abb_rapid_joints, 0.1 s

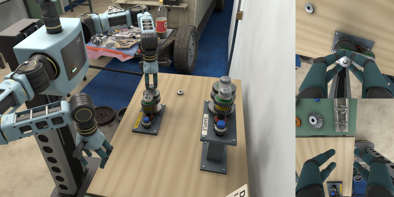R joints 96 102 -93 132 -89 93 32, 323 -384 166, 0 0 -100, -100 5 0, 43, tips 19 -30 131, 19 29 131, -19 30 131, -19 -30 131. L joints 94 31 -92 106 -86 90 -3, 429 68 171, 0 0 -100, 21 -98 0, 0, tips 19 8 129, 19 -8 130, -19 -13 130, -19 15 131. Torso joints 727. Base. Camera 633 -892 828, -18 78 -60, 98 19 -5
T_ROB_R: MoveAbsJ [96.0,102.0,-92.8,131.7,-88.8,92.9,32.4], vmax, fine, tool0;
T_ROB_R: g_MoveTo 43.1;
T_ROB_R: Set_thumb [18.6,-29.8,131.1];
T_ROB_R: Set_index [18.6,29.5,130.8];
T_ROB_R: Set_middle [-18.6,29.8,130.6];
T_ROB_R: Set_ring [-18.6,-30.4,130.7];
T_ROB_L: MoveAbsJ [94.4,31.3,-91.7,106.3,-86.3,89.6,-3.0], vmax, fine, tool0;
T_ROB_L: g_MoveTo 0.0;
T_ROB_L: Set_thumb [19.4,7.6,129.2];
T_ROB_L: Set_index [18.6,-7.8,129.6];
T_ROB_L: Set_middle [-18.6,-12.6,129.7];
T_ROB_L: Set_ring [-18.6,15.4,130.6];
Set_torso [727.1];
Set_base [0.0,0.0,0.0];

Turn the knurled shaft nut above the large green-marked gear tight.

T_ROB_R: MoveAbsJ [96.1,102.4,-92.8,132.0,-88.8,93.0,32.4], vmax, fine, tool0;
T_ROB_R: Set_thumb [18.6,-30.0,131.1];
T_ROB_R: Set_index [18.6,29.8,130.9];
T_ROB_R: Set_middle [-18.6,29.6,130.7];
T_ROB_R: Set_ring [-18.6,-30.9,131.2];
T_ROB_L: MoveAbsJ [94.7,31.5,-91.6,107.1,-86.2,89.6,-38.4], vmax, fine, tool0;
T_ROB_L: Set_thumb [18.9,1.9,126.4];
T_ROB_L: Set_index [18.6,4.5,123.0];
T_ROB_L: Set_middle [-18.6,0.3,123.9];
T_ROB_L: Set_ring [-18.6,0.1,124.1];
